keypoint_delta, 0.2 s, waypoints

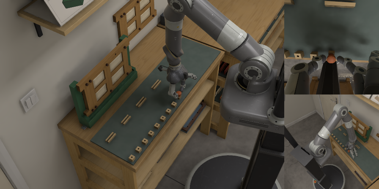R 124 1453 1301, 12 99 -8, 56 0 83, 33, tips 0 -29 176, 30 120 161, 0 27 178, -30 124 157. Base. Camera 1505, -4 75 66, 100 5 0

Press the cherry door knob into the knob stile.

R500500500504500506496500494t500504500i500504496m500496500r500500500 B500500500
